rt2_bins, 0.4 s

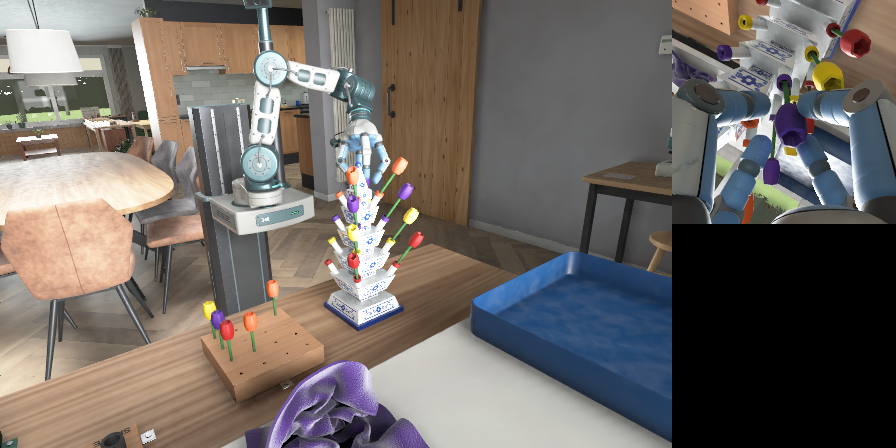R 544 109 1068, 46 -33 -82, 50 86 -6, 38, tips 0 -28 157, 28 0 157, 0 28 157, -28 0 158. Base. Camera 1374 -551 1306, -78 53 -32, 58 82 -5

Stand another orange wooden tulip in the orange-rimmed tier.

0 105 113 149 138 138 129 195 128 128 128 128 128 128 128 128 128 128 128 128 128 128 128
